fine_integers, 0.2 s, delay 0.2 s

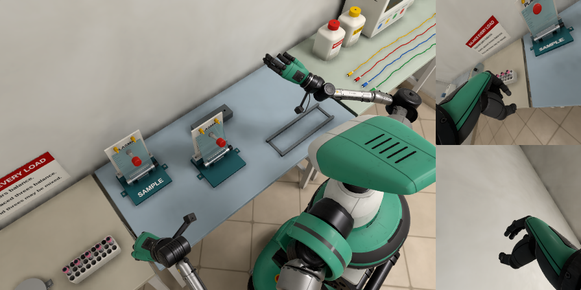R 529 -243 355, 98 -20 -2, 15 69 71, 39, tips 15 20 124, 23 73 125, 6 74 125, -10 40 66, -21 39 59. L 411 486 196, -1 8 -100, -98 -21 0, 10, tips 15 -29 125, 15 -65 125, 7 -43 74, -10 -41 66, -22 -39 60. Base. Camera 79 531 1201, 36 -38 -85, -76 -65 -3
52925,-24319,35468,7627,14123,4602,3917,1472,1957,12428,2338,7343,12522,648,7404,12521,-963,4028,6573,-2101,3901,5937,41057,48650,19611,-23993,19399,969,1029,1499,-2884,12462,1534,-6482,12528,657,-4344,7416,-1019,-4059,6602,-2168,-3879,5971,0,0,0

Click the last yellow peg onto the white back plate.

done
